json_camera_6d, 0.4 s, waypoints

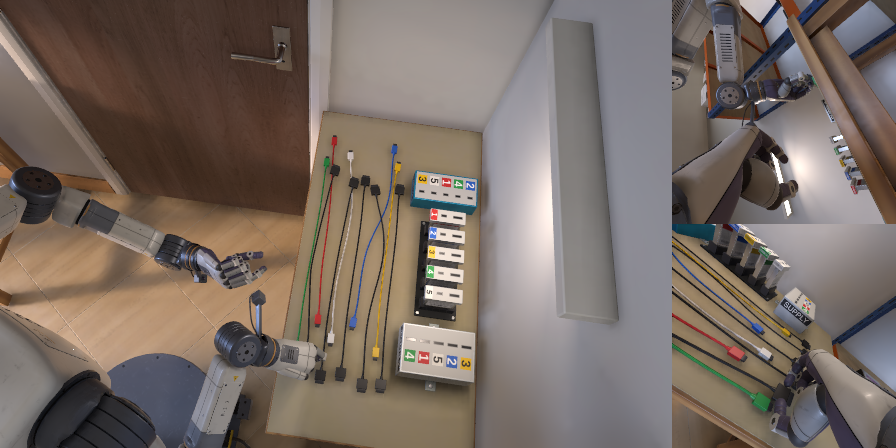R -74 305 1159, 6 40 91, 99 8 -9, 10, tips 19 30 108, 18 64 107, 6 45 63, -10 44 55, -22 42 51. L -177 89 1176, 95 -32 3, -26 -69 67, 15, tips 15 -27 125, 16 -69 126, 6 -44 74, -9 -40 66, -21 -39 59. Base. Camera 2000, 4 -40 -91
{"right": {"position": [-0.074, 0.305, 1.159], "rotation": [0.110, -0.912, 0.395, 0.992, 0.078, -0.094], "gripper": 0.010, "thumb": [0.019, 0.030, 0.108], "index": [0.018, 0.064, 0.107], "middle": [0.006, 0.045, 0.063], "ring": [-0.010, 0.044, 0.055], "little": [-0.022, 0.042, 0.051]}, "left": {"position": [-0.177, 0.089, 1.176], "rotation": [0.193, 0.645, 0.740, -0.257, -0.694, 0.672], "gripper": 0.015, "thumb": [0.015, -0.027, 0.125], "index": [0.016, -0.069, 0.126], "middle": [0.006, -0.044, 0.074], "ring": [-0.009, -0.040, 0.066], "little": [-0.021, -0.039, 0.059]}, "base": [0.000, 0.000, 0.000]}

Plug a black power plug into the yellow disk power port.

{"right": {"position": [-0.077, 0.329, 1.163], "rotation": [0.129, -0.816, 0.564, 0.990, 0.142, -0.022], "gripper": 0.000, "thumb": [0.018, 0.039, 0.104], "index": [0.019, 0.057, 0.104], "middle": [0.006, 0.045, 0.063], "ring": [-0.010, 0.044, 0.055], "little": [-0.021, 0.041, 0.052]}, "left": {"position": [-0.181, 0.088, 1.182], "rotation": [0.204, 0.611, 0.765, -0.248, -0.723, 0.644], "gripper": 0.015, "thumb": [0.015, -0.027, 0.125], "index": [0.015, -0.069, 0.126], "middle": [0.007, -0.043, 0.074], "ring": [-0.010, -0.040, 0.065], "little": [-0.021, -0.040, 0.059]}, "base": [0.000, 0.000, 0.000]}
